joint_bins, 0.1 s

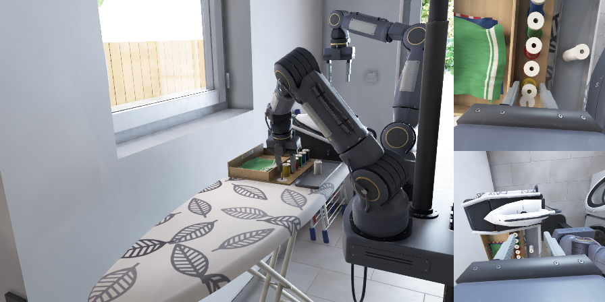R joints 6 -5 -3 74 -21 107 -106, 323 -395 1245, 0 0 -100, -100 -1 0, 60. L joints -20 41 20 97 -23 49 -39, 417 -74 961, 0 -26 -96, -100 0 0, 41. Torso joints 511. Base. Camera -86 1187 1399, 49 -83 -26, -87 -50 -5

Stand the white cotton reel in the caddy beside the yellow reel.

128 128 128 128 128 128 128 139 128 126 129 126 129 132 128 95 128 128 128 128
